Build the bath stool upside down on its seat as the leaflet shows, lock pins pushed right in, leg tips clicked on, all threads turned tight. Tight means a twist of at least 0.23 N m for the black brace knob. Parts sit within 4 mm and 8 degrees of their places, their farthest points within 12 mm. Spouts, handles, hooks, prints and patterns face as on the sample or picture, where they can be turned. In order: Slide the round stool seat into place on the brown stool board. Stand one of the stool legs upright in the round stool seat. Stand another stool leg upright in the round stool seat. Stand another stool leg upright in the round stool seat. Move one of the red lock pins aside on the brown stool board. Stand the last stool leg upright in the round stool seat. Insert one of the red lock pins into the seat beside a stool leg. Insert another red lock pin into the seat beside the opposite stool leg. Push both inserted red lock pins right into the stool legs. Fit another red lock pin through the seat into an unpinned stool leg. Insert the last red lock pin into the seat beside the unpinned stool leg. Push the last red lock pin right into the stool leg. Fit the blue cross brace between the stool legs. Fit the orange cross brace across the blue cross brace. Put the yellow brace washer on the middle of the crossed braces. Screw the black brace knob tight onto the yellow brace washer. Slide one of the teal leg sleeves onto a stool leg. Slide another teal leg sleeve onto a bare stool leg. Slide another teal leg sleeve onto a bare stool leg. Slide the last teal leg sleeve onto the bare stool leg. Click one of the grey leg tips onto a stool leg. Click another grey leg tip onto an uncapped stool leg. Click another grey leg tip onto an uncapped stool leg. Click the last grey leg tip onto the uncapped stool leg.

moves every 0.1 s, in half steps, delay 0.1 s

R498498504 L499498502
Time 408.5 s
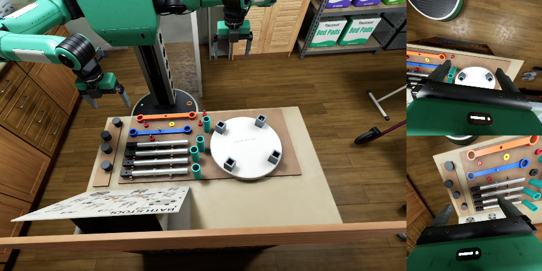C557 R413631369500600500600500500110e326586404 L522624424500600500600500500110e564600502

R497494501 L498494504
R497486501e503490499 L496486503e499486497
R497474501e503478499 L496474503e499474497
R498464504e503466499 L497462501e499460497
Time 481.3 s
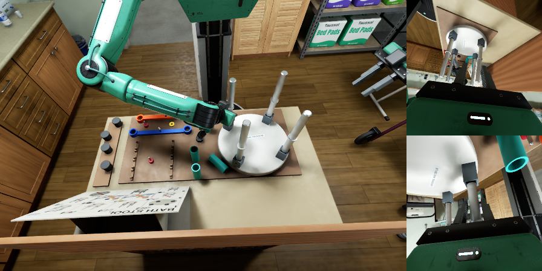C557 R520659381542569559419500558032e410602380 L615614364437577486522500403034e671557461

R452462473493500504500 L438478499499506504500
R424456469484498510500 L411466499499508506500
R399462490471494517500 L389458500499508506500
R385474520461490524500 L378454499498510507500
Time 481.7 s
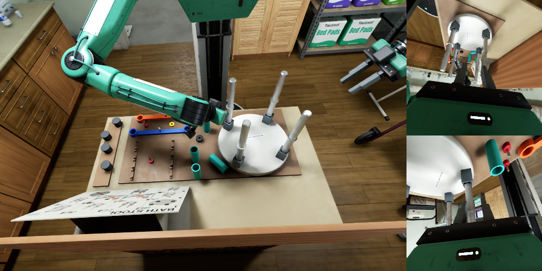C557 R508651375538575554418500558032e403595380 L600610363435575488518500402034e671558456

R395494561456490529500e426440524 L374454500498510509500e487506431
R420514592454490530500 L376454499498510509500e482504426
R460546598454490530500 L378454499498510509500e476506419
R497574587456490529500 L381458500500510508500e471506414
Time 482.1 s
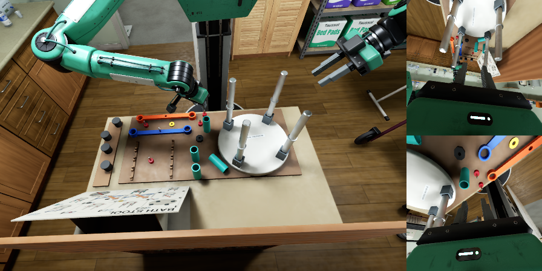C557 R489652388518595527414501551032e388583385 L574600362430571492511500401034e668559444

R521592569461492526500 L392466498500508508500
R527594553468494520500 L407478498499506506500
R518574533479496513500 L435494502499504504500
R508548517 L460506504
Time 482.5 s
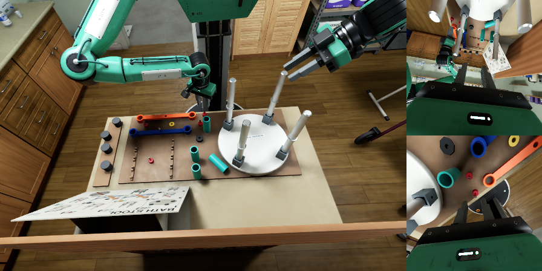C557 R493670401500600502411499546032e401595381 L553594361426568496505500400034e662560428

R499524506 L481508505
R498510500 L492504502
hold
hold
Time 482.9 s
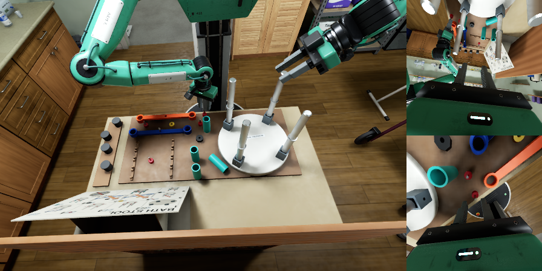C557 R493675402499600500411499546032e405600382 L549596361426567496505500400034e660562424

hold
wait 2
R497506503
R495516503
R495528503500498500500
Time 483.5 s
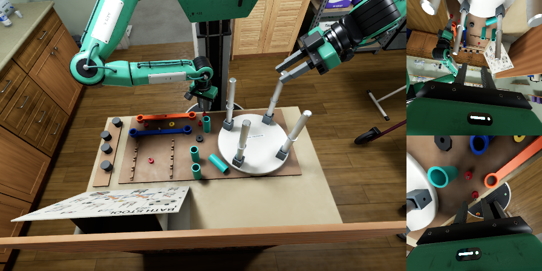C557 R493676402499600500411499546032e405600382 L549596361426567496505500400034e660562424

R496536501
R496534501
R498524500
R499512502
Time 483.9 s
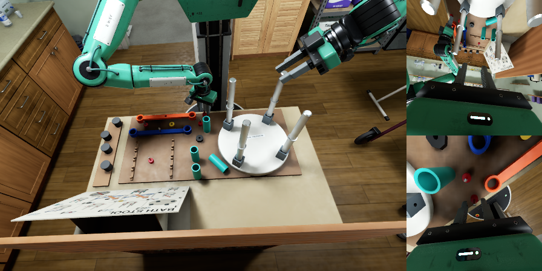C557 R492683402499600500411499545032e405602383 L549596361426567496505500400034e660562424

hold
hold
hold
R498498500500500498468
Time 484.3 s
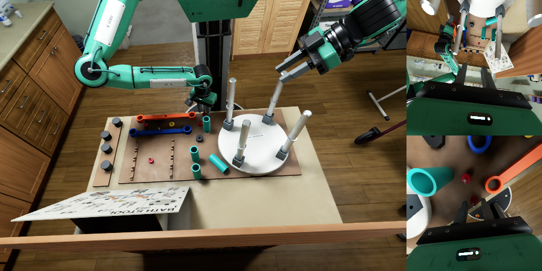C557 R492684402499600500411499545032e405603384 L549596361426567496505500400034e660562424

hold
hold
R500500502
R500490502
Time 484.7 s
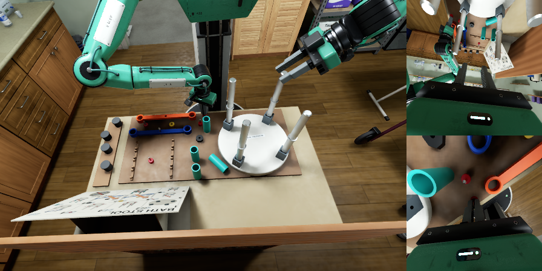C557 R492684402499600500411500545004e405603384 L549596361426567496505500400034e660562424

R500472502
R501442496503506495500
R504408484509512487500
R511382470515520476500
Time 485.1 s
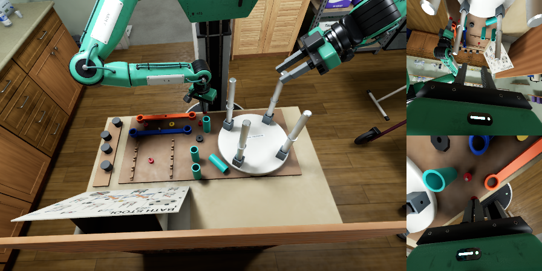C557 R493676401502600501412501548004e403601383 L550596361426567496505500400034e660562424

R515370461519528469500
R516366455522532464500
R519362452523532461500
R519362450523532459500e441446527
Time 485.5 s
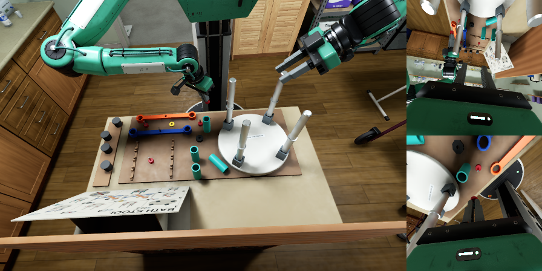C557 R496649392526596512425512565004e390588385 L549596361426567496505500400034e660562424

R519360450523532459500e447450527
R518360448523534461500e457458525
R520360448525534461500e464470523
R536368444527534458500e484482510
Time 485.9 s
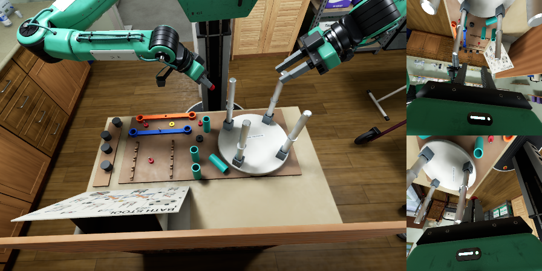C557 R500620382555582518447517583004e379578390 L549596361426567496505500400034e660562424

R559382438526536455500e505498495
R589408435526538455500
R616442437526538456500
R626472444523532461500
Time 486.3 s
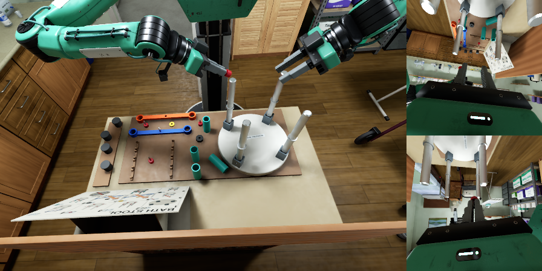C557 R514598369581558513475512596004e380577390 L549596361426567496505500400034e660562424

R617492457517526469500
R592504473511518479500e568536467
R564510491
R535510500
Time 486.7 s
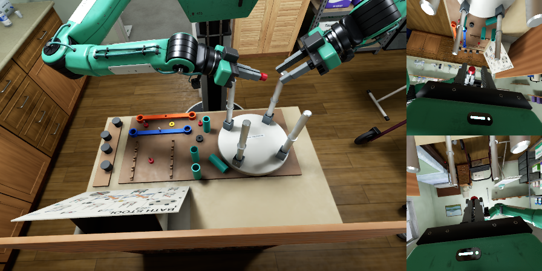C557 R536597361591540505492504600004e395586381 L550596361426567496505500400034e660562424

R515506502
hold
hold
hold
hold
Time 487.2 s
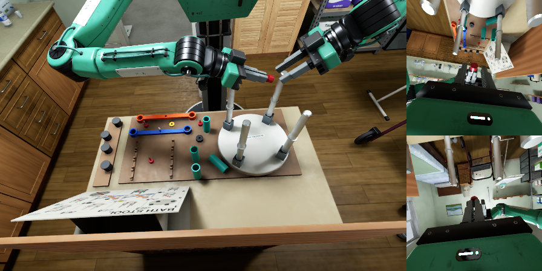C557 R540598361591540505493504600004e399588379 L549596361426567496505500400034e660562424

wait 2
L490504500
L482508500
L477512499
L477514499
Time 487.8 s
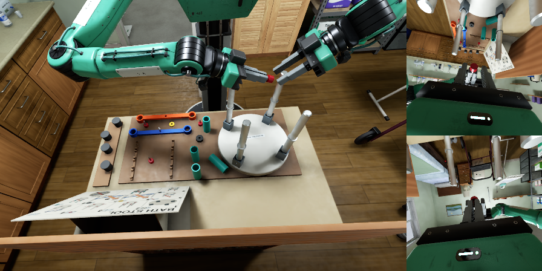C557 R540598361591540505493504600004e399588379 L547597361426567496505500400034e660562423

L480514501
L484510502
L490506502
hold
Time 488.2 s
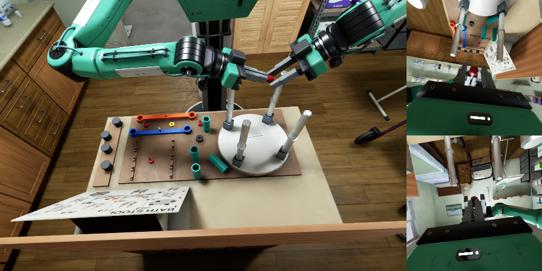C557 R540598361591540505493504600004e399588379 L544600361426567496505500400034e658564420

hold
hold
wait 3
L499498502500500500466
hold
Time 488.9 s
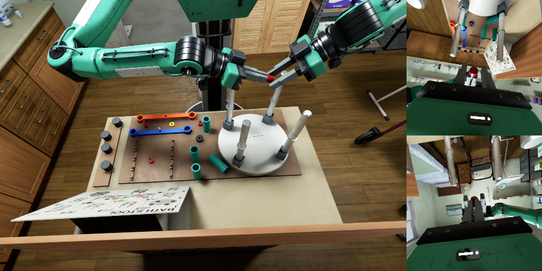C557 R540598361591540505493504600004e399588379 L544600361426567496505500400033e658564419

hold
hold
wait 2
R499498504500500500528
hold
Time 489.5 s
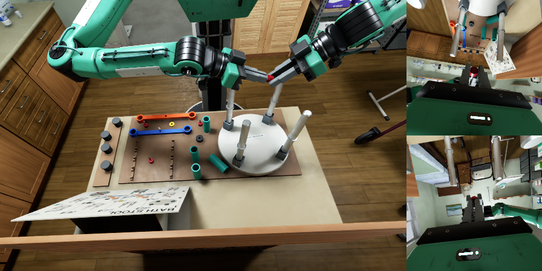C557 R540598361591540505493504600008e399588379 L544600361426567496505500400019e658564419

hold
hold
R492494502 L505498503
R478488501 L520498505
R455492501500502502500 L542512512503494497500e518494533
